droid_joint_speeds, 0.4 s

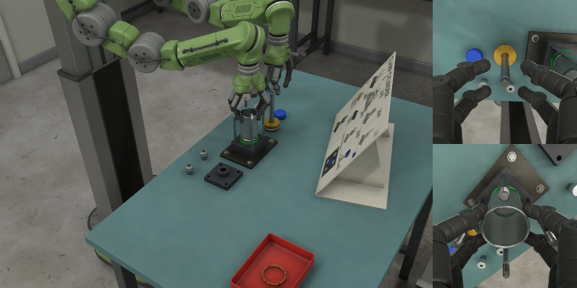R joints -22 26 24 59 126 139 -76, 571 4 138, 0 0 -100, -71 -71 0, 37, tips 19 -26 146, 18 27 146, -18 26 146, -18 -25 146. L joints -7 12 58 38 128 138 -134, 588 140 176, 0 0 -100, 3 -100 0, 34, tips 18 25 147, 18 -25 147, -18 -25 147, -18 25 146. Torso joints 831. Base. Camera 1224 -984 935, -49 62 -61, 81 59 -5

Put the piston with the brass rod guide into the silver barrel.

[0.00, 0.01, -0.09, 0.01, 0.10, -0.14, 0.10, 0.82, 0.000, 0.000, 0.000, 0.000, 0.000, 0.000, 0.000, 0.000, 0.000, 0.000, 0.000, 0.000, 0.00, 0.00, -0.23, 0.09, 0.17, -0.25, 0.17, 0.81, 0.000, -0.014, 0.000, 0.000, 0.014, 0.000, 0.000, 0.014, 0.000, 0.000, -0.011, 0.000, 0.000, 0.000, 0.000, 0.000]
